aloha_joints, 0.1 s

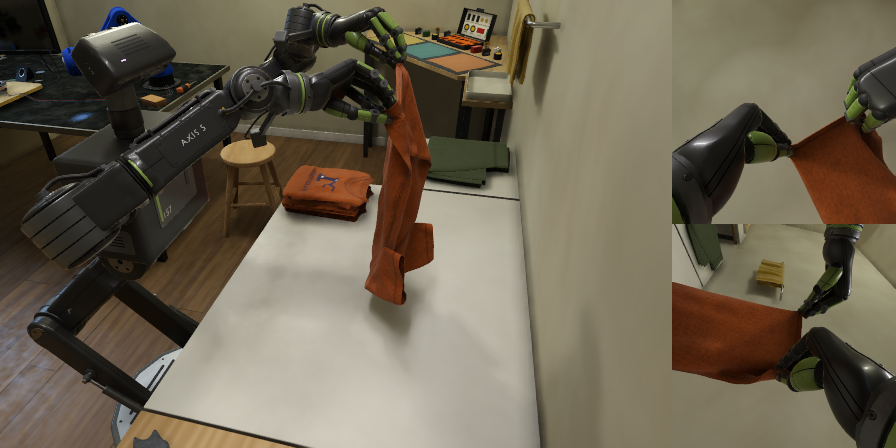R joints 128 43 -93 94 88 -33 -30, 579 -85 477, 91 7 -42, 7 95 30, 0, tips 12 40 125, 19 51 126, 3 51 126, -13 50 123, -28 49 109. L joints 122 35 -80 97 49 -53 62, 572 53 528, 77 -29 -58, -54 20 -82, 0, tips 13 -39 126, 17 -54 126, 4 -50 127, -12 -47 122, -28 -49 109. Torso joints 322. Base. Camera 697 -836 776, -22 80 -56, 97 25 -2
[2.137, 0.619, -1.391, 1.688, 0.847, -0.930, 1.079, 0.00, 0.013, -0.039, 0.126, 0.017, -0.054, 0.126, 0.004, -0.050, 0.127, -0.012, -0.047, 0.122, -0.028, -0.049, 0.109, 2.233, 0.743, -1.620, 1.647, 1.543, -0.584, -0.520, 0.00, 0.012, 0.040, 0.125, 0.019, 0.051, 0.126, 0.003, 0.051, 0.126, -0.013, 0.050, 0.123, -0.028, 0.049, 0.109, 0.322, 0.000, 0.000, 0.000]

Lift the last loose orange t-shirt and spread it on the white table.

[2.138, 0.638, -1.386, 1.717, 0.849, -0.943, 1.084, 0.00, 0.018, -0.070, 0.114, 0.020, -0.035, 0.119, 0.005, -0.041, 0.122, -0.012, -0.047, 0.122, -0.028, -0.049, 0.109, 2.219, 0.734, -1.549, 1.554, 1.742, -0.653, -0.591, 0.00, 0.018, 0.068, 0.112, 0.019, 0.034, 0.118, 0.005, 0.042, 0.121, -0.012, 0.045, 0.121, -0.028, 0.049, 0.109, 0.322, 0.000, 0.000, 0.000]
